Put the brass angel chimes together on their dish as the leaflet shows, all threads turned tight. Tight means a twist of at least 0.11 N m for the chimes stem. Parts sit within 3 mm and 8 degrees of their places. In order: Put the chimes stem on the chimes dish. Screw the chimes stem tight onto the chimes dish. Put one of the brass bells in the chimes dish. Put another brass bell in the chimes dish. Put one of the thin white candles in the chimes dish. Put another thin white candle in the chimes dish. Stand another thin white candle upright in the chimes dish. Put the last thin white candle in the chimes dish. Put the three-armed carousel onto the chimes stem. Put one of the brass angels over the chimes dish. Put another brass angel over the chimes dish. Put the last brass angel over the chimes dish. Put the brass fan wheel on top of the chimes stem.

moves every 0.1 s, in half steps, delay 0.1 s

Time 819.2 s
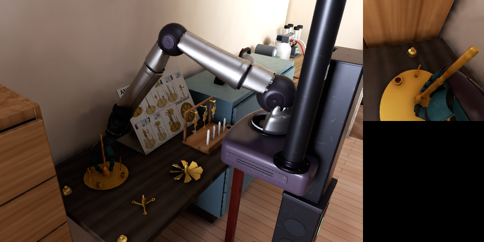C529 R431681470519594471402517490010t515528624i515564625m507544573r490540565l479540559e498557474

Rt500499500i500499500
Rt500508498i501492497m500500499r500500499l500500499
Rt502516495i503484494m500500497r500500497l500500497
Rt502522493i504479492
Rm500500497r500500497
Rm500500497r500500497l501501498
R503498500500502500500m500500497l501501498
R503498500500512500500m500500497r500500497l500501498e499494493
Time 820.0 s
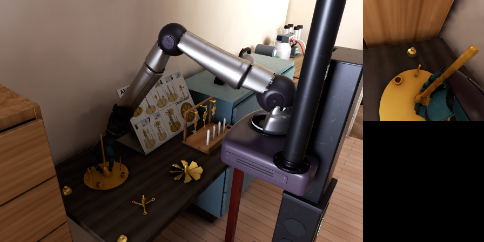C529 R431681470519594471402517490009t516530624i517563625m507544570r490540562l479540556e498557474

R506498500500526500500m500500497r500500497l500500498
R506498500500542500500
R506498500500554500500m500500497r500501497l500500498
R505498503500556500500
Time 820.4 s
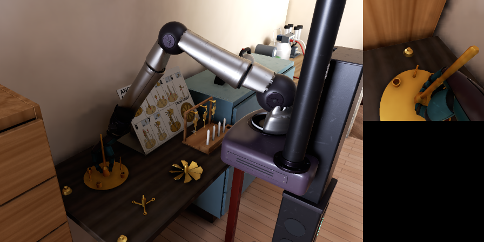C529 R431681470516594469401517501009t514530624i517563625m507544566r490540559l479540553e498556474

R505498503500550500500t506520494m500501498l500501498
R505498503500534500500
Rt509520494i501481493m500501499r499501499
hold
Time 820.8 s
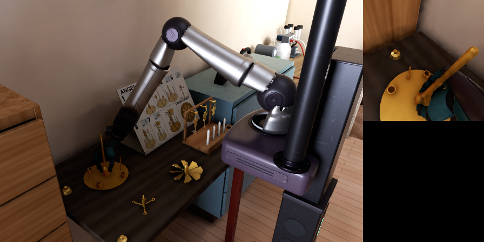C529 R432681470506594465406517529008t511530623i518562625m507545564r490541556l478541551e501553478

hold
Rt510520493r500501500
hold
hold
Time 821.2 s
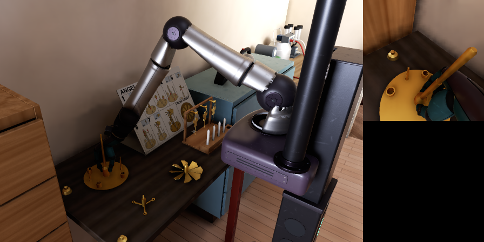C529 R432681470506594465406517530009t512530623i516562625m507545563r490542556l478542551e501553478

hold
Rt505510497i501491497
Rt499500500i500499500
Rt500498500i500502500
Rt500496500i500504500
Rt502493500i500507500m500499503r500499502l500499501
